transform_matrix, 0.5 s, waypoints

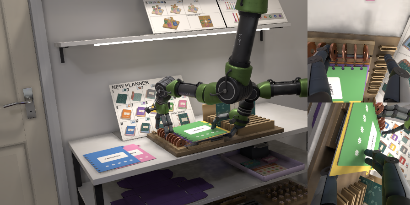R 409 151 837, 69 48 -54, 45 31 84, 22, tips 0 -18 145, 12 21 147, -12 21 146. L 569 346 837, 4 -1 -100, 100 -8 4, 126, tips 0 72 145, 12 -72 147, -12 -72 147. Base. Camera -795 1016 1295, 89 -41 -21, -44 -90 -8
right matrix: -0.571 0.446 0.689 0.409 0.821 0.311 0.478 0.151 -0.001 0.839 -0.544 0.837; gripper: 0.022; thumb: 0.000 -0.018 0.145; index: 0.012 0.021 0.147; middle: -0.012 0.021 0.146
left matrix: 0.077 0.996 0.038 0.569 0.997 -0.077 -0.010 0.346 -0.007 0.039 -0.999 0.837; gripper: 0.126; thumb: 0.000 0.072 0.145; index: 0.012 -0.072 0.147; middle: -0.012 -0.072 0.147
base: 0.000 0.000 0.000

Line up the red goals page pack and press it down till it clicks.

right matrix: -0.570 0.447 0.689 0.411 0.822 0.309 0.478 0.145 0.001 0.839 -0.544 0.840; gripper: 0.023; thumb: 0.000 -0.019 0.144
left matrix: 0.077 0.996 0.038 0.569 0.997 -0.077 -0.010 0.345 -0.007 0.038 -0.999 0.837; index: 0.012 -0.071 0.147; middle: -0.012 -0.071 0.147
